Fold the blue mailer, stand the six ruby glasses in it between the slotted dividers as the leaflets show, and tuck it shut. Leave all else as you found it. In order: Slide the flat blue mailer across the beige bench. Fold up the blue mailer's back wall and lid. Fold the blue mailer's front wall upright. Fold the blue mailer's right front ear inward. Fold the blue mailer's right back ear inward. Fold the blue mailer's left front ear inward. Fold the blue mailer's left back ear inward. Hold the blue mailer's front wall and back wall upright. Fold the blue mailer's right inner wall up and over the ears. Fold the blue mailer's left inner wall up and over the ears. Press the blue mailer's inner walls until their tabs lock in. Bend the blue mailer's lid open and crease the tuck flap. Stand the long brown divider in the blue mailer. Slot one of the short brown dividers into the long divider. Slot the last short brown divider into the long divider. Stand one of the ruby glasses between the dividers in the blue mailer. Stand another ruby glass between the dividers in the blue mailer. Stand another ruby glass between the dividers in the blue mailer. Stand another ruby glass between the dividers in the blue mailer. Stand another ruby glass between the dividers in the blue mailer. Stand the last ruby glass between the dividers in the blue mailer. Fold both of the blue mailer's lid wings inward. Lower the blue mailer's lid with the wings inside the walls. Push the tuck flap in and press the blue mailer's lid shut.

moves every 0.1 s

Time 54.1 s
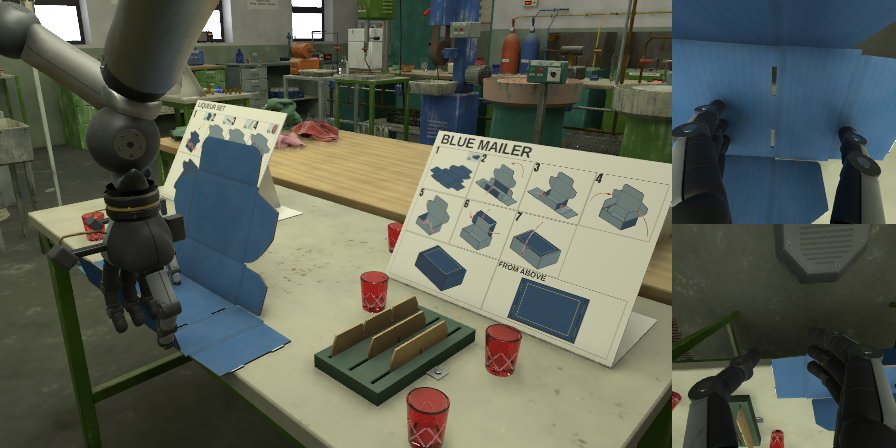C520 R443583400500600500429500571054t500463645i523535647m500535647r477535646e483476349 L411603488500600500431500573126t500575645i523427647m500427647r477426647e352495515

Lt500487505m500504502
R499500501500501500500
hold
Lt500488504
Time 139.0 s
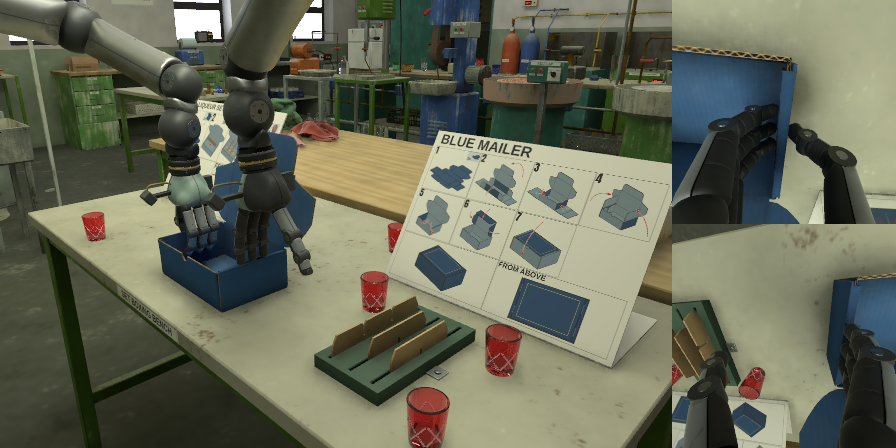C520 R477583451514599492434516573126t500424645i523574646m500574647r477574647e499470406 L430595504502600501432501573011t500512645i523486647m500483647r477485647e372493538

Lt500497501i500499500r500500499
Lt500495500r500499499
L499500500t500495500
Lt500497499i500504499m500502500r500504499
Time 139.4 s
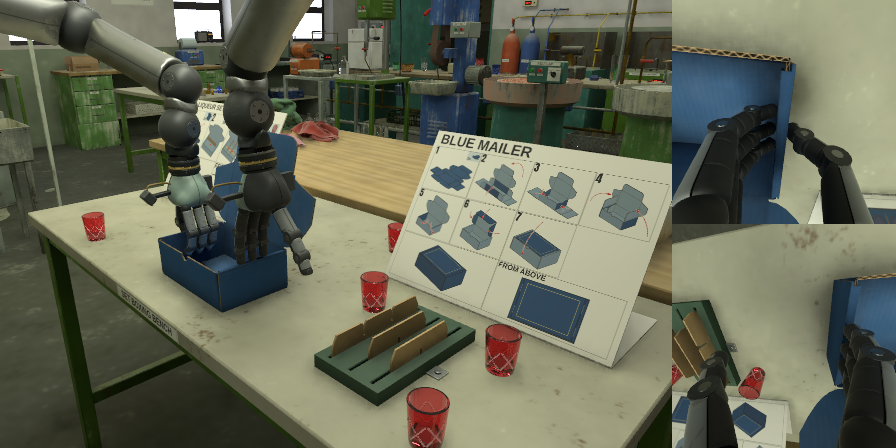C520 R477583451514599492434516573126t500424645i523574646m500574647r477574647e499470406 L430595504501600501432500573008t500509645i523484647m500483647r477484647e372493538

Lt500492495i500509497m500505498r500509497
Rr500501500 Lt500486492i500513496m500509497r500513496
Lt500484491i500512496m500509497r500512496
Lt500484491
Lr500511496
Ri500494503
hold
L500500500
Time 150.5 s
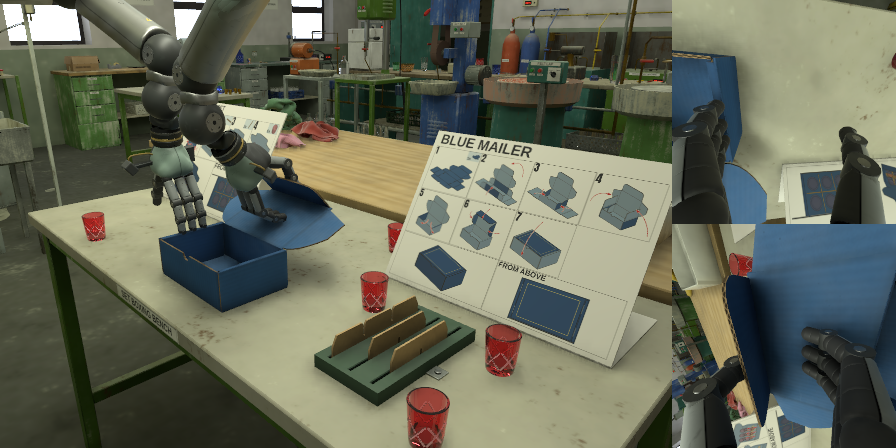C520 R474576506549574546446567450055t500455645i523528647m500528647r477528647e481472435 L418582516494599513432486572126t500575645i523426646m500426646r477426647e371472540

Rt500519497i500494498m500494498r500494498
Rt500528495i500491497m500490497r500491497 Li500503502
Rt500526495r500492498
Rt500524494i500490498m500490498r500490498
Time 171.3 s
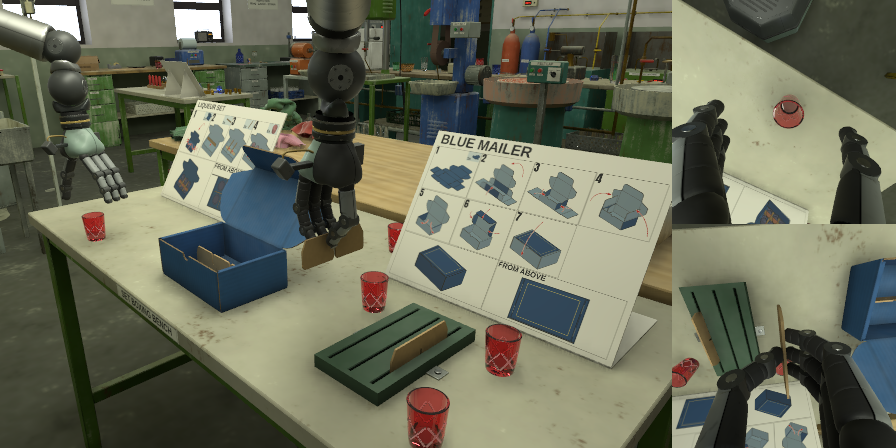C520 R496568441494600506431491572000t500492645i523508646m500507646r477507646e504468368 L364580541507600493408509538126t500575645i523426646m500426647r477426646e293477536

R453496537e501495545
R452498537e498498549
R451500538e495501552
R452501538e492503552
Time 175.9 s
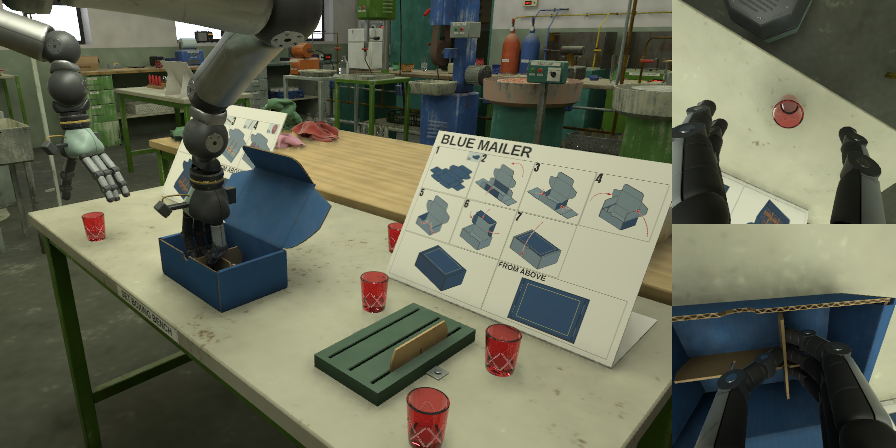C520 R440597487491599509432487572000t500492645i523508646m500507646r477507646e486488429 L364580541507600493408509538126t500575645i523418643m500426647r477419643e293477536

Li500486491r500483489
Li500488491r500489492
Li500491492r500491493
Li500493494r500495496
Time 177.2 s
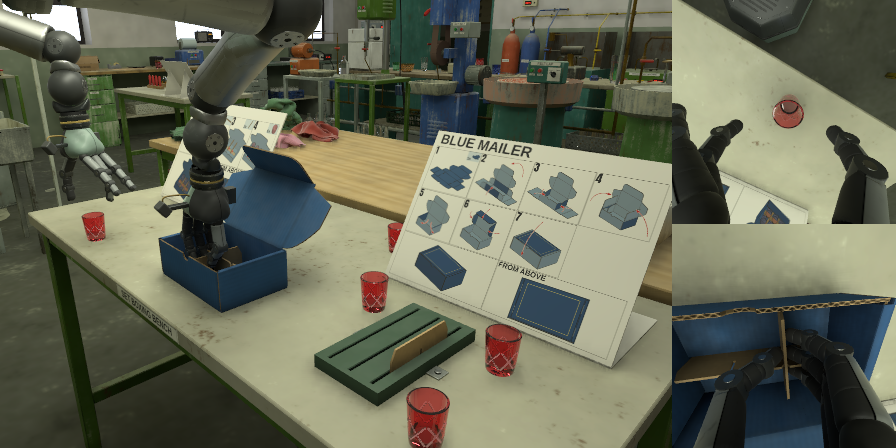C520 R440597487491599509432487572004t500489645i523511647m500510647r477510647e486488429 L364580541507600493408509538095t500559646i523398629m500446647r477397629e293477536

Rt500493500m500505500r500505500 Lt500494500m500511500
Rt500496500 Lt500493500m500511500
Lt500492500m500506500
Lt500491500m500505500
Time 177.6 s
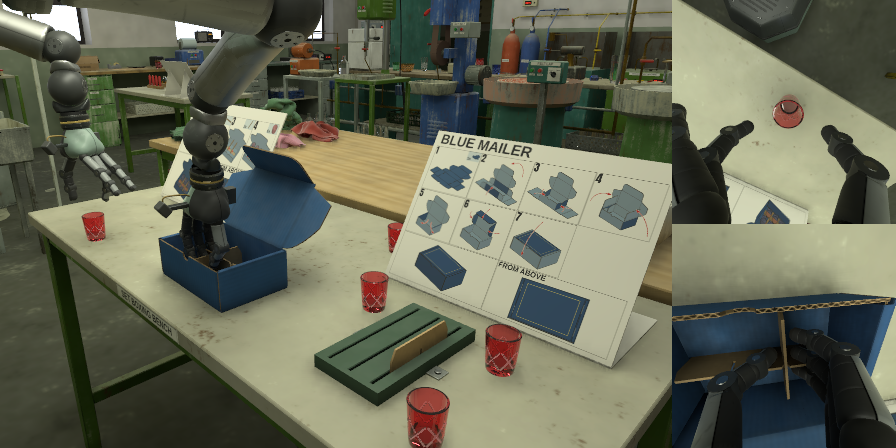C520 R440597487491599509432487572015t500483645i523515647m500515647r477515647e486488429 L364580541507600493408509538077t500553645i523398629m500458646r477397629e293477536

Lt500491500m500504500
Lt500491500
Lt500501500m500504500
Lt500494500i500503502m500516498r500503503
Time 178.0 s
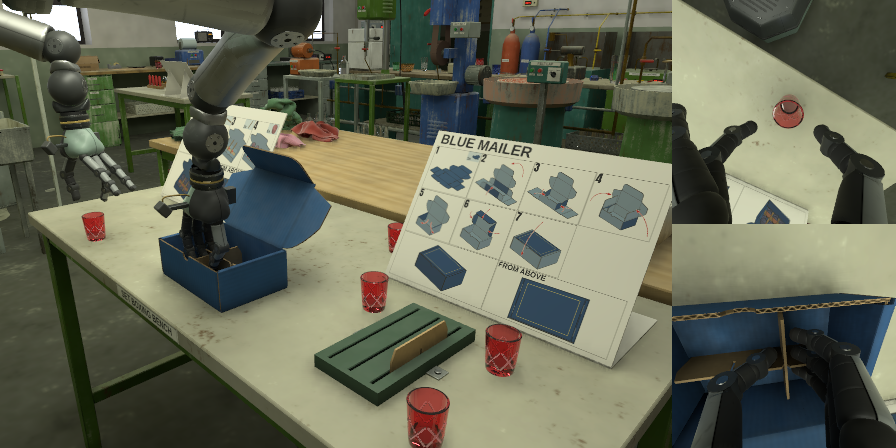C520 R440597487491599509432487572015t500483645i523515647m500515647r477515647e486488429 L364580541507600493408509538065t500544645i523398629m500462646r477397629e293477536

Lt500501499i500499500m500500501r500501500
Lt500497499m500497500
R500494498 Lt500498499m500496500
R500484498 Lt500496500m500496500r500496496
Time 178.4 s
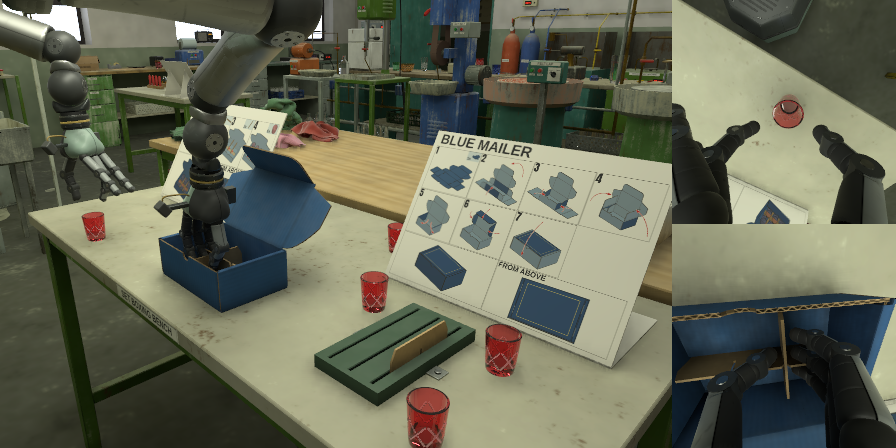C520 R440597487491599509432487572015t500483645i523515647m500515647r477515647e486488428 L364580541507600493408509538061t500543645i523397629m500464646r477401633e293477536

R502472497 Lm500498500r500496496
R506464493 Lr500496496
R517466484e515476481
R532476471e522479467
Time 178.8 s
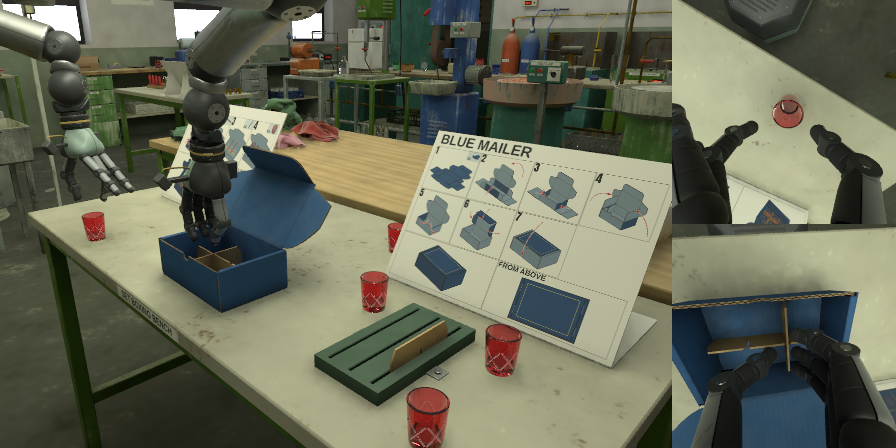C520 R444583484491599509432487572015t500483645i523516647m500515647r477515647e490479423 L364580541507600493408509538060t500540645i523397629m500462646r477402633e293477536

R543483463e525484455
R546486460e523485451 Lr500496496
R545488460499500500500
R545490460499500499500
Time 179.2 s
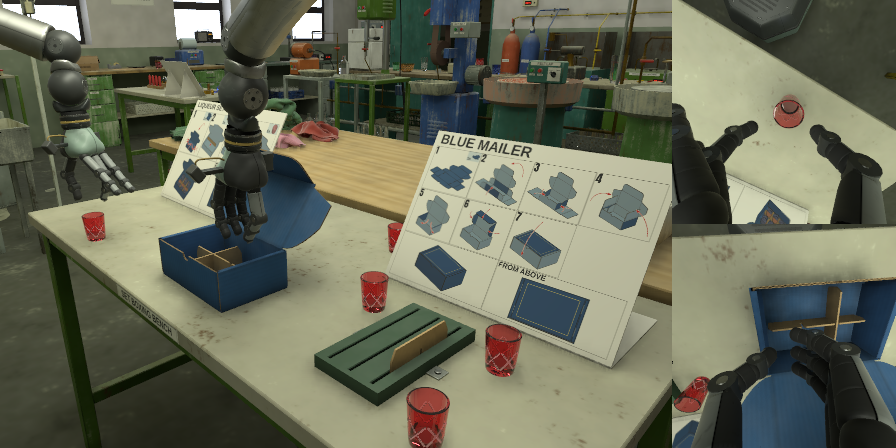C520 R463577468491599509432487572015t500483645i523516647m500515647r477515647e501472402 L364580541507600493408509538060t500540645i523397629m500462646r477402633e293476536

R544494461
R546497460 Lr500496496
R546499459e504494454
R546499460499500499500
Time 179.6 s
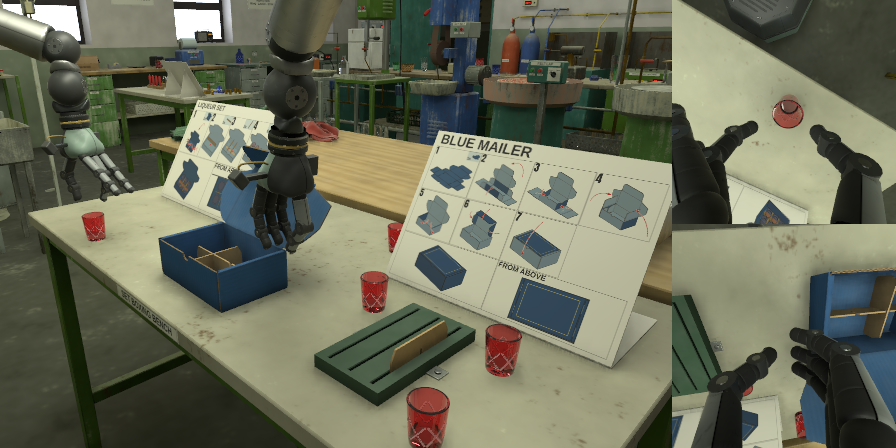C520 R483575451492599508432488572015t500483645i523516647m500515647r477515647e504470380 L364580541507600493408509538060t500540645i523397629m500462646r477402633e293476536

R545500461
R545503460 Lr500496496
R546505459
R546507460e495502474
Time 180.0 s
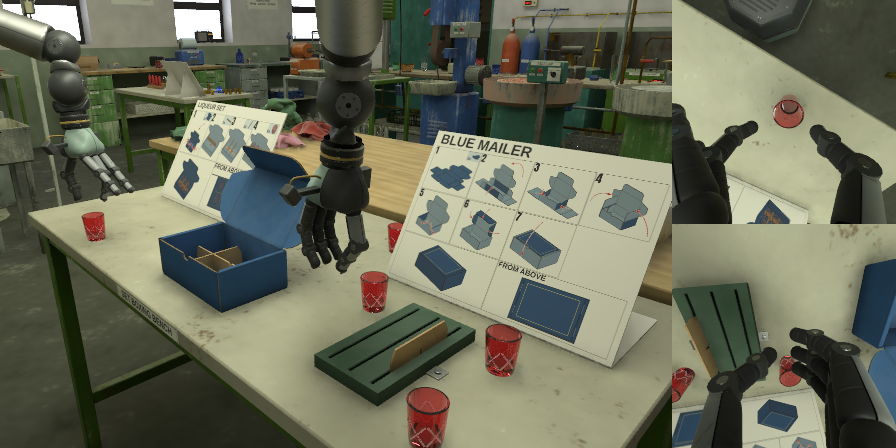C520 R503577434492599508431489572015t500483645i523516647m500515647r477515647e503471362 L364580541507600493408509538060t500540645i523397629m500462646r477403634e293477536

R546510461499500499500e496502480
R544511462
R539511465e497510484 Lr500496496
R532510471e498510490
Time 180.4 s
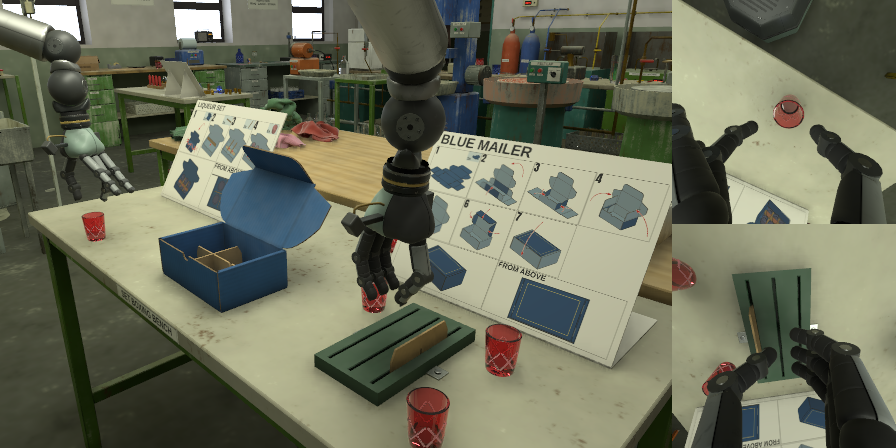C520 R523582417493599507431490572015t500483645i523516647m500515647r477515647e502473352 L364580541507600493408509538060t500540645i523397629m500462646r477403634e293477536

R521505481
R508501492
Lr500496497
R499499500499500499500
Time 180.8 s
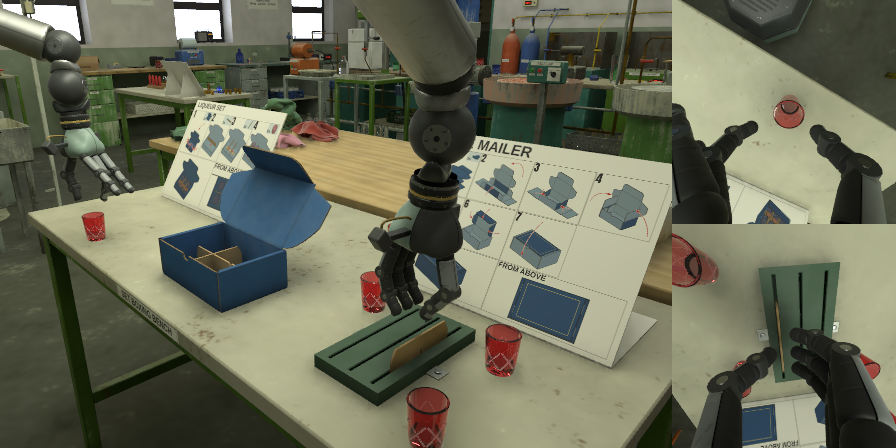C520 R529583413493600507431490572015t500483645i523516647m500515647r477515647e501474351 L364580541507600493408509538060t500540645i523397629m500462646r477403634e293477536

hold
Lr500496496
hold
Lr500496497
R499499500 Lr500498498
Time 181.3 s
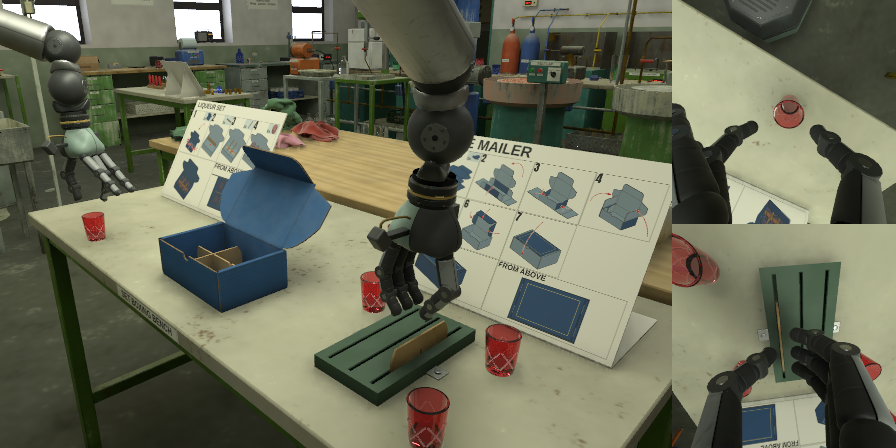C520 R529583413494600506431491572015t500483645i523516647m500515647r477515647e501474351 L364580541507600493408509538060t500540645i523397629m500462646r477401632e293477536

L499499500r500496496
Lr500498498
hold
L499499499
R499501499t500499500i500501500m500501500r500502500
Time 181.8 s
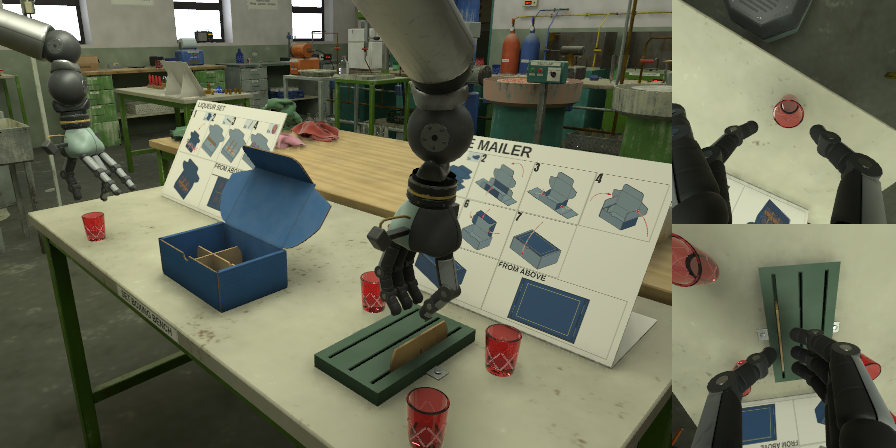C520 R529583413494600506431491572015t500483645i523516647m500515647r477515647e501474351 L364580541507600493408509538060t500540645i523397629m500462646r477397629e293477536

R499507499m500502500
R500515500
R501522500t500499500
R501525499
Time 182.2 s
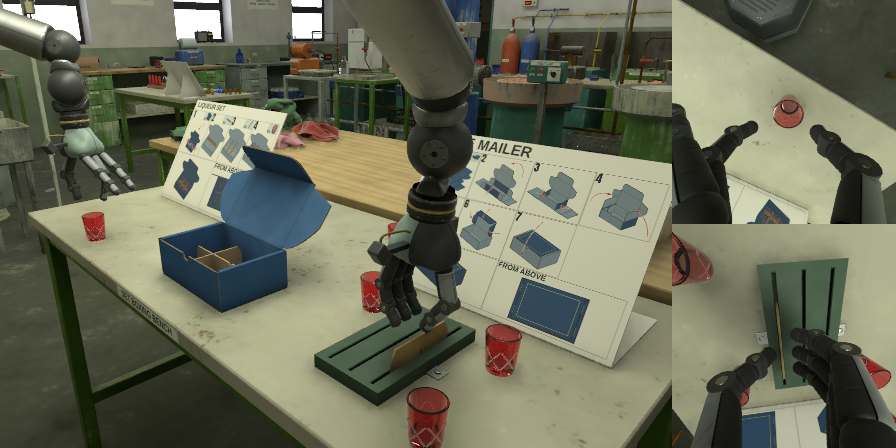C520 R529589413493600506431491572018t500482645i523516647m500517647r477517647e502477354 L364580541507600493408509538060t500540645i523397629m500462646r477397629e293477536

R500522499
R499514499
R499507499
L499499499
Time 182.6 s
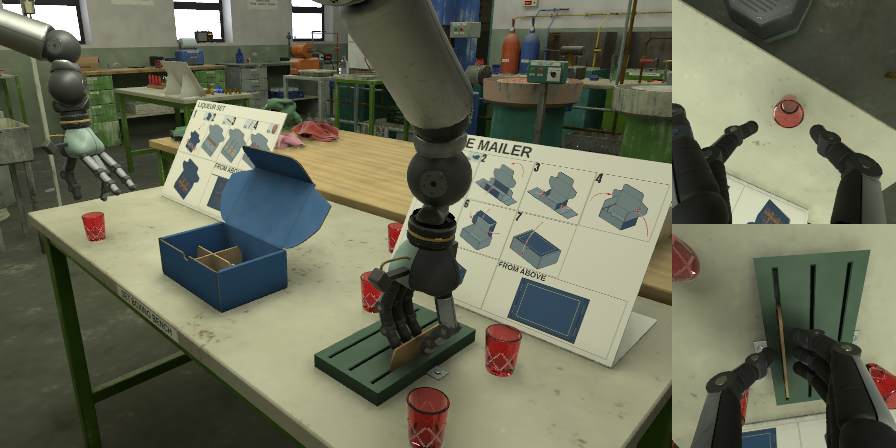C520 R529597413493600506431491572018t500481645i523516647m500517647r477517647e502480356 L364580541507600493408509538060t500540645i523397629m500462646r477397629e293477536

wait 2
Rt500504500i500496500m500496500r500496500
Rt500506500i500494500m500494500r500494500
hold
Rt500506500i500494500m500494500r500494500
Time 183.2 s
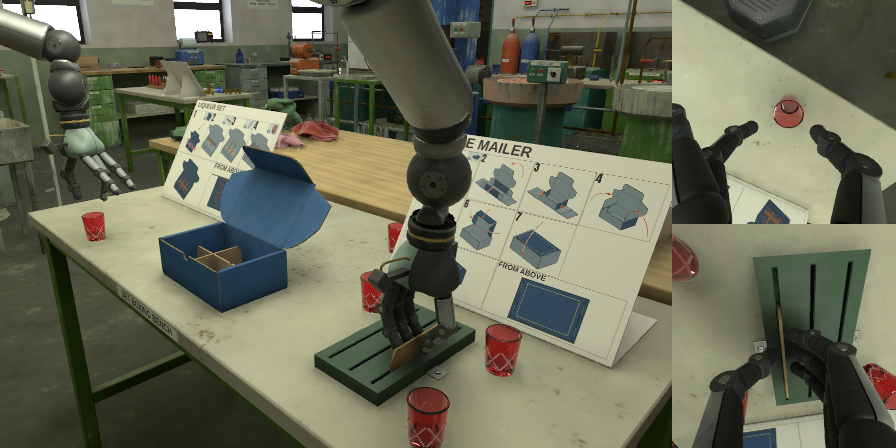C520 R529597413494600506431491572010t500486645i523512647m500513647r477513647e502480356 L364580541507600493408509538060t500540645i523397629m500462646r477397629e293477536

Rt500506500i500494500m500494500r500494500
Rt500506500i500494500m500494500r500494500
Rt500506500m500494500r500494500
Rt500503499i500498499m500498499r500498499
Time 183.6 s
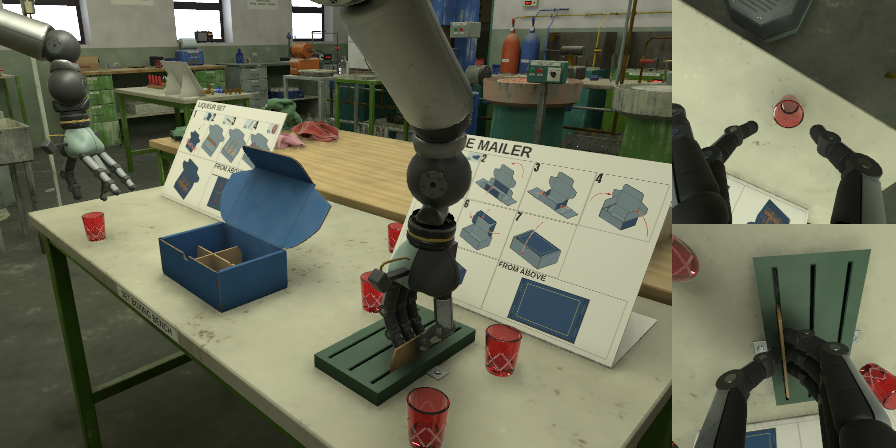C520 R529597413494600506431491572000t500490646i523507648m500507648r477508648e502480356 L364580541507600493408509538060t500540645i523397629m500462646r477397629e293477536

Rt500508495i500496497m500497497r500497497
Rt500513493i500493496m500494496r500494496
R499493499
R499481499i500493497
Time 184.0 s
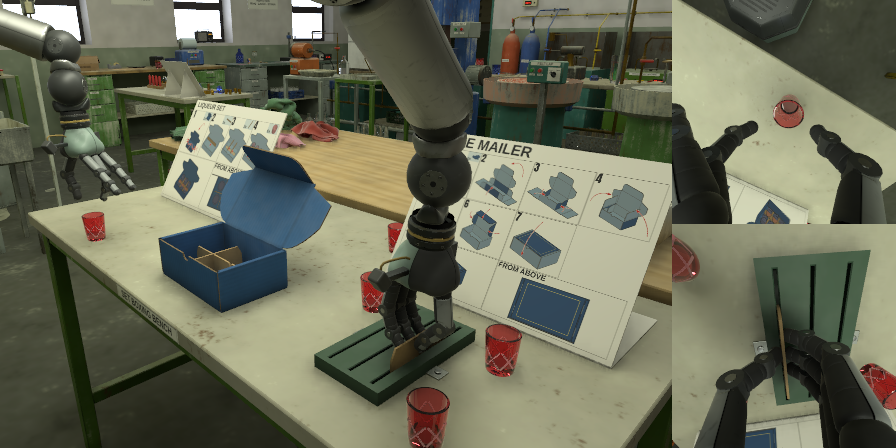C520 R529596413494600506431491572000t500491645i523507647m500507646r477507646e502480355 L364580541507600493408509538060t500540645i523397629m500462646r477397629e293477536

R499469500
R499459500
R493457505e498483492
R481462514e499485499
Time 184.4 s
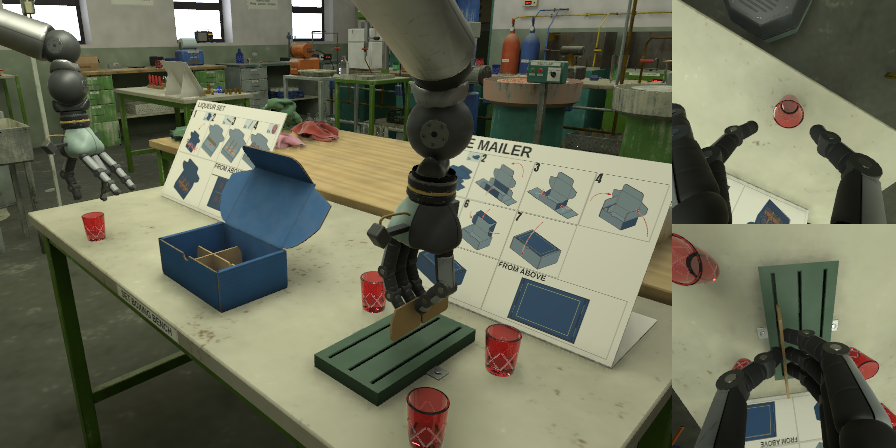C520 R528580414494600507431491572000t500491645i523507647m500507646r477507646e501474350 L364580541507600493408509538060t500540645i523397629m500462646r477397629e293477536

R468471524500499501500e501489506
R458478534e504491514
R452484539e506493523
R450488540501501501500e506494528
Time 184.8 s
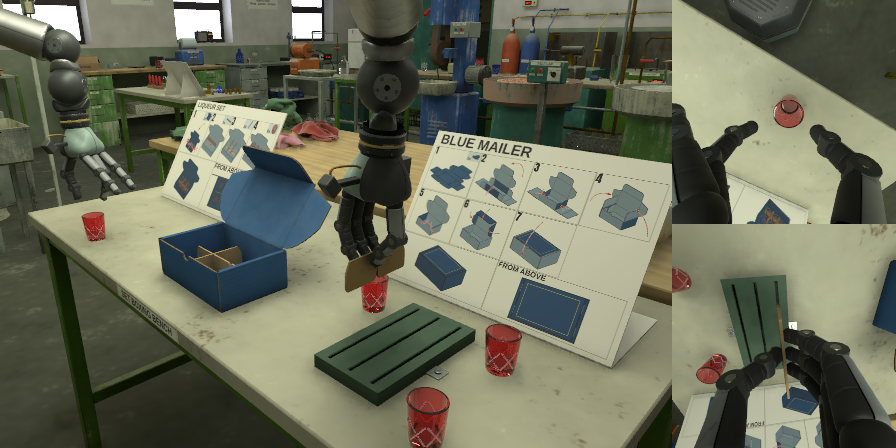C520 R511570427494600507431491571000t500491645i523507647m500507646r477507646e502470355 L364580541507600493408509538060t500540645i523397629m500462646r477397629e293477536

R449492540
R450495539
R450498539
R449499540501500501500e501499550
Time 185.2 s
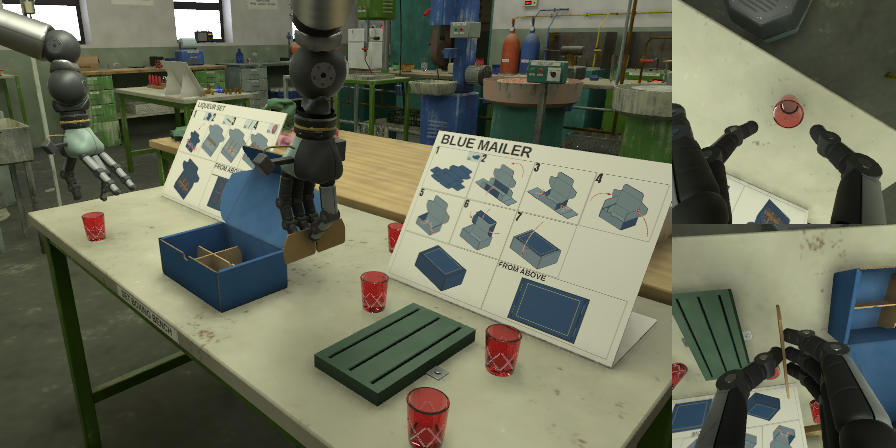C520 R489568445493599508431490572000t500491645i523507647m500507646r477507646e504469371 L364580541507600493408509538060t500540645i523397629m500462646r477397629e293477536

R450502540e499500551
R450505540e496505554
R449509540501500501500e492509556
R450513539e489511555
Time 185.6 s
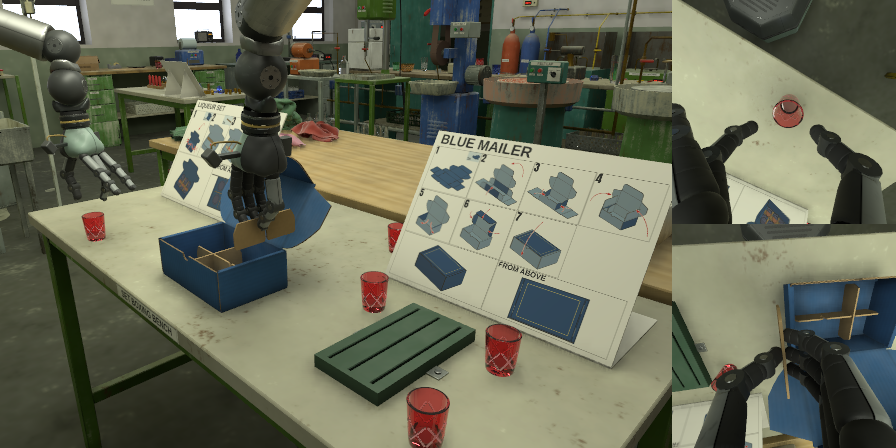C520 R467570463492599508432489572000t500491645i523507647m500507646r477507646e502470395 L364580541507600493408509538060t500540645i523397629m500462646r477397629e293477536

R455513535501500501500e486512550
R464511528e486512540
R476510518e490510527
R489510507e494509513
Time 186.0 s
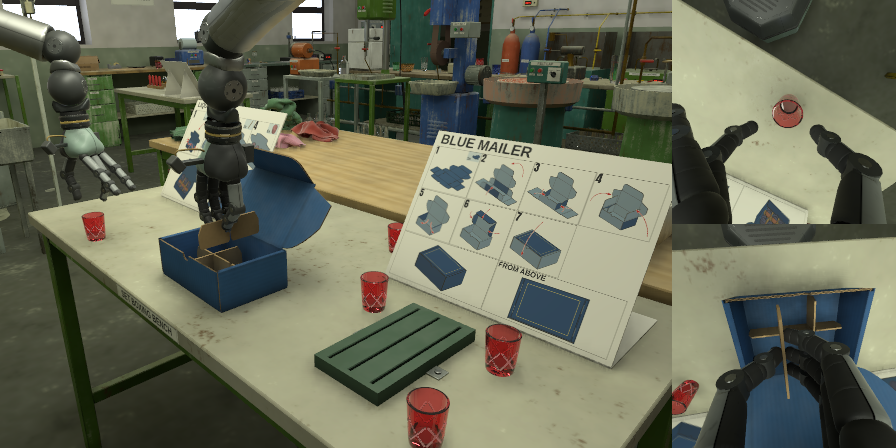C520 R451576476491599508432488572000t500491645i523507647m500507646r477507646e496475413 L363580541507600493408509538060t500540645i523397629m500462646r477397629e292477536

R498513500e498509504
R501517498e499511501 Le502503500
R501518498501500500500e499512501
R500514499e499510501
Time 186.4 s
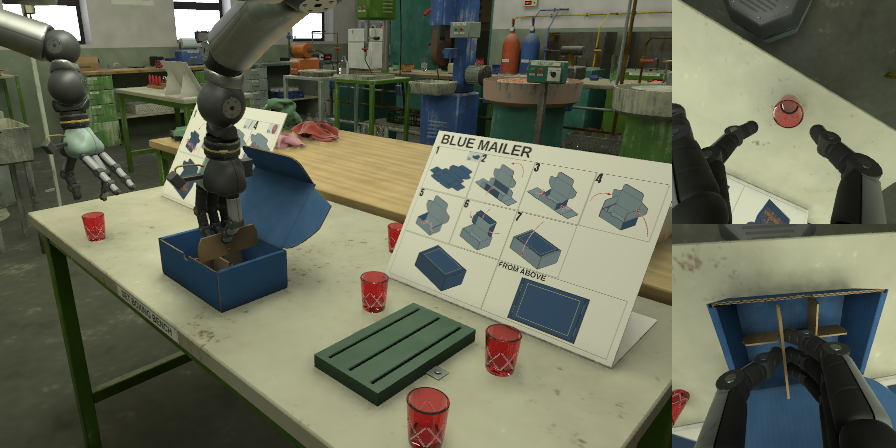C520 R451582476491599509432487572000t500491645i523507647m500507646r477507646e496479414 L364580541507600493408509538060t500540645i523397629m500462646r477397629e292477536

R500510499e498506503
Re499502502
hold
hold
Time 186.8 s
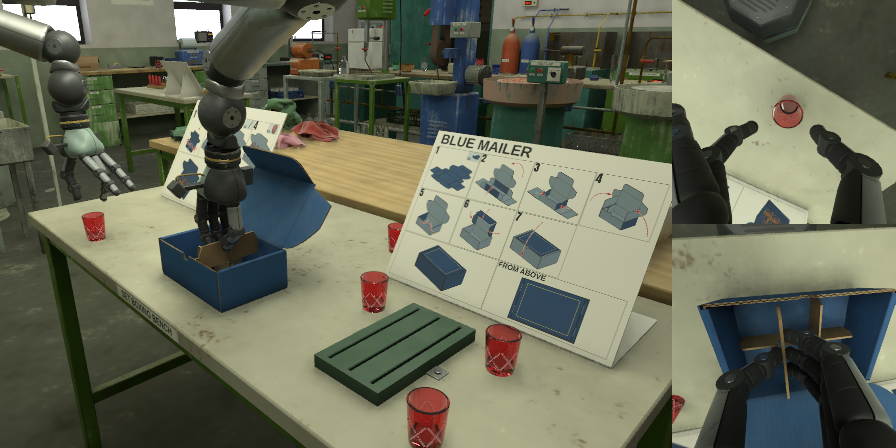C520 R450585476491599509432487572000t500491645i523507647m500507646r477507646e495481414 L363580541507600493408509538060t500540645i523397629m500462646r477397629e292477536

hold
hold
hold
R501500498
hold
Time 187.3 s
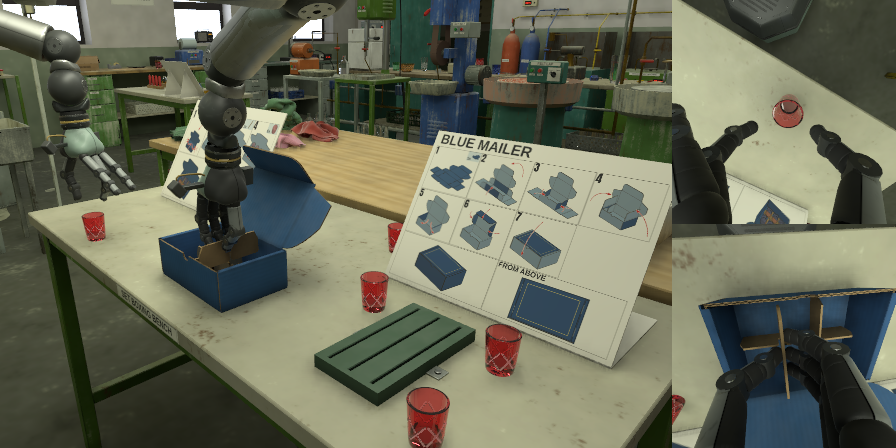C520 R451585476491599509432487572000t500491645i523507647m500507646r477507646e495481414 L364580541507600493408509538060t500540645i523397629m500462646r477397629e292477536

R500499498
hold
hold
R499501499499501500500
R499504499499502499500
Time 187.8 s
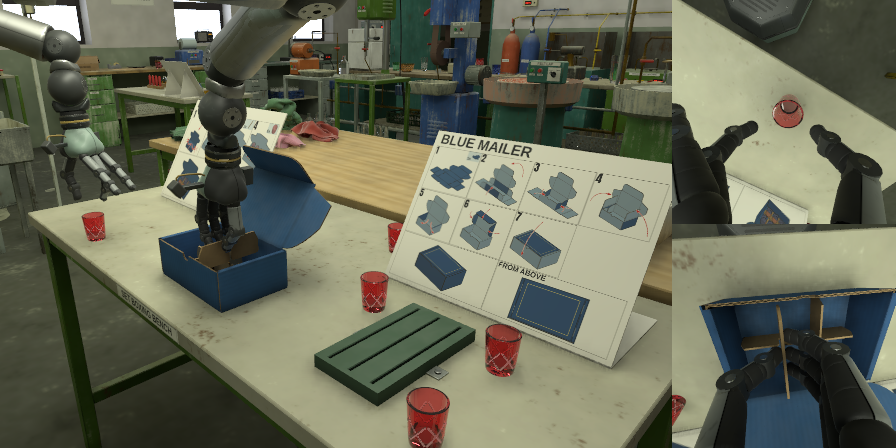C520 R451585476491599509432487572000t500491645i523507647m500507646r477507646e495481415 L364580541507600493408509538060t500540645i523397629m500462646r477397629e292477536

R499508499
R500511498500501500500
R500512498
R500511499
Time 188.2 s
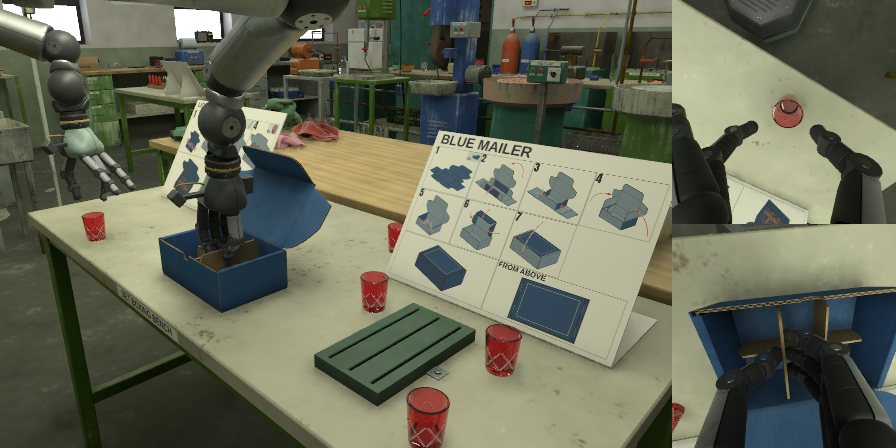C520 R451589476492599508433488574000t500491645i523507647m500507646r477507646e495484415 L364580541507600493408509538060t500540645i523397629m500462646r477397629e292477536

R500510499
R500509499
R500509499
R500510498
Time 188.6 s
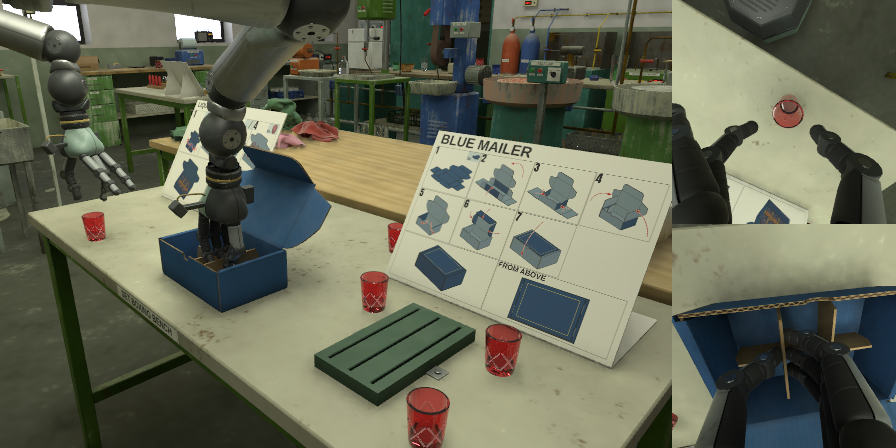C520 R450594476492599509433488574000t500491645i523507647m500507646r477507646e494487416 L364580541507600493408509538060t500540645i523397629m500462646r477397629e292477536

R500509498
R500506499
R500502499
hold
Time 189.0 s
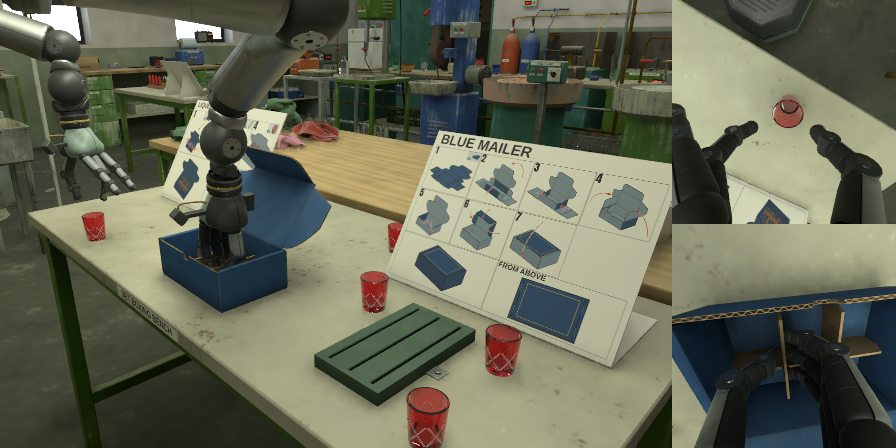C520 R450597476492599509433488574000t500491645i523507647m500507646r477507646e494489416 L364580541507600493408509538060t500540645i523397629m500462646r477397629e292477536

hold
Rt500509496i500494498m500496499r500495499
Rt500503499i500498500m500499500r500498500
Rt500499500i500501500m500501500r500501500
hold
Ri500501499r500501499
Rt500499500i500501500m500501500r500501500
Rt500497500i500503500m500503500r500503500
R500500499t500492500i500508500m500508500r500507500
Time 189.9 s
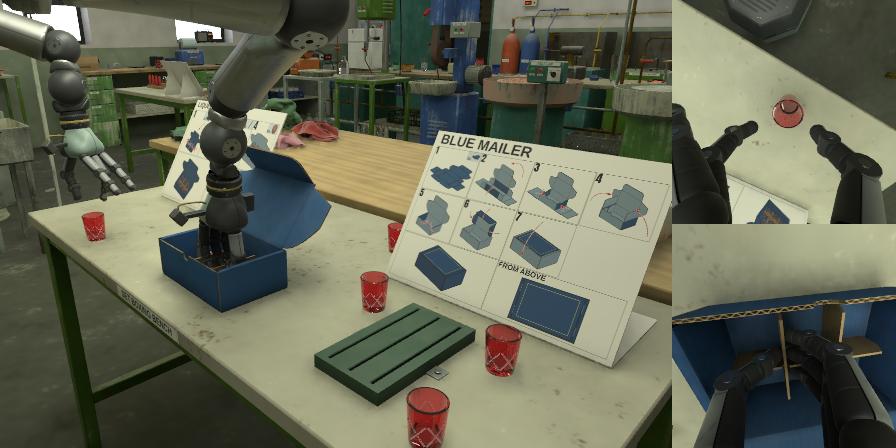C520 R450597476492599509433488574003t500489645i523509647m500509647r477510646e494489416 L364580541507600493408509538060t500540645i523397629m500462646r477397629e292477536

Rt500490500i500509500m500509500r500509500
Rt500493500r500507500
hold
Ri500502500
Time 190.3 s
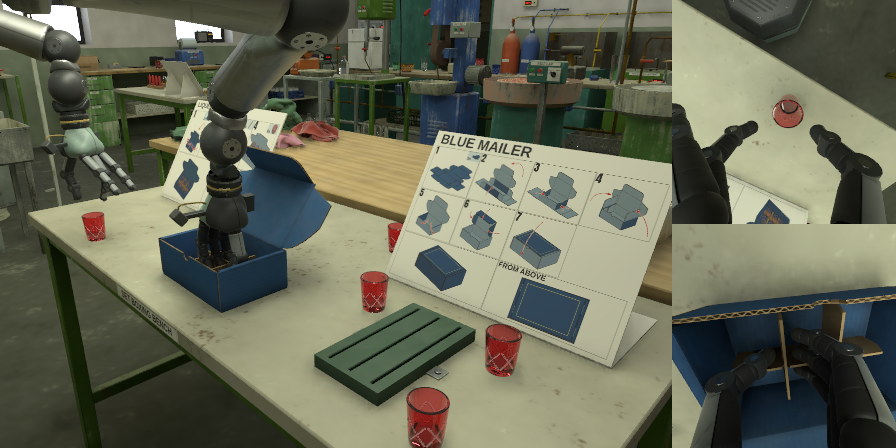C520 R450598476492599509433488574020t500481645i523518647m500518647r477518646e494489416 L364580541507600493408509538060t500540645i523397629m500462646r477397629e292477536

R500497499
R500488499
R500477498
R503467494500498500500e505478495
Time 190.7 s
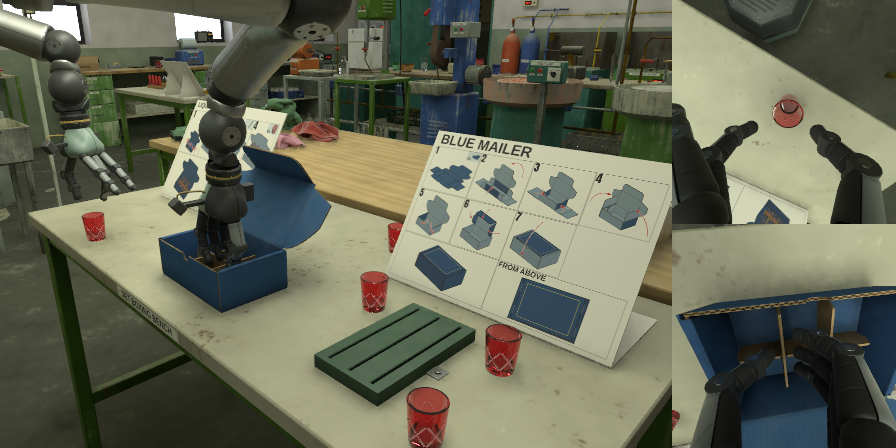C520 R451591476492599509433488573020t500480645i523518647m500518647r477518646e494486415 L364580541507600493408509538060t500540645i523397629m500462646r477397629e292477536

R508461489500496500500e508473488
R521464476499490499500e513472475
R533472464499485499500e515476461
R541478460499482499500e514478456 Le500501501
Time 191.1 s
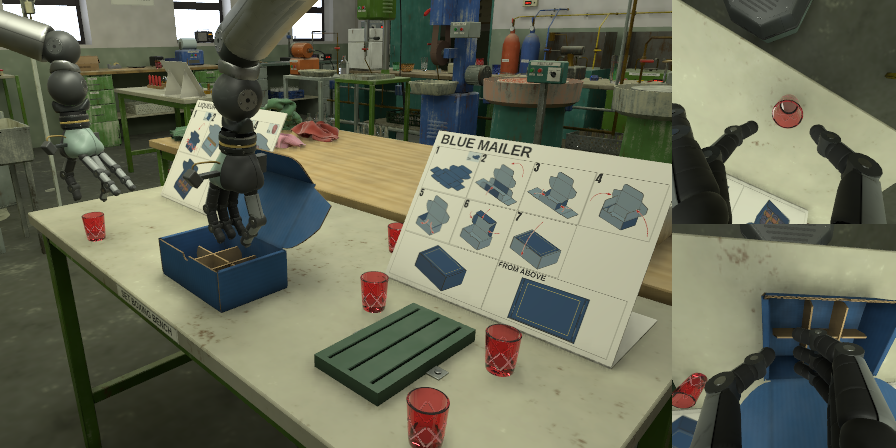C520 R461577464492599507422490561020t500480645i523518647m500518647r477518646e500474404 L364580541507600493408509538060t500540645i523397629m500462646r477397629e292477536

R545481463499481499500
R551488470498481498500
R555497479498482498500
R558502487499482498500
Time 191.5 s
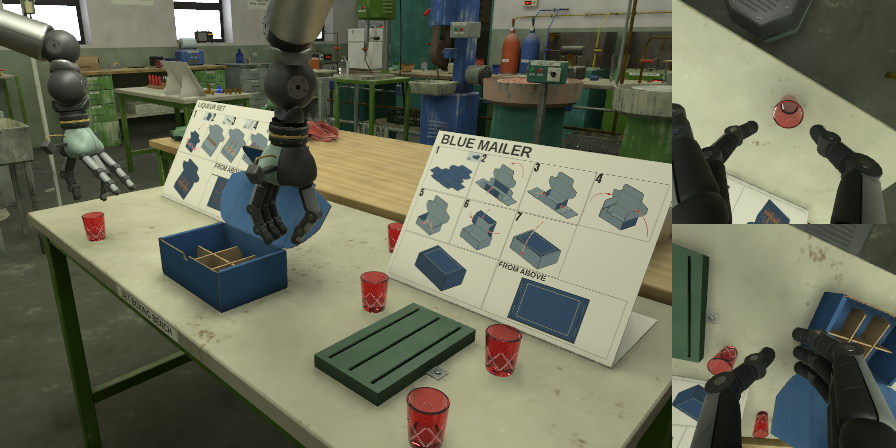C520 R485573453493600503407492537020t500480645i523518647m500518647r477518646e504468387 L364580541507600493408509538060t500540645i523397629m500462646r477397629e292477536

R560506492500482498500e500496494
R559510500500482498500
R556513508500482497500
R546514510499485498500
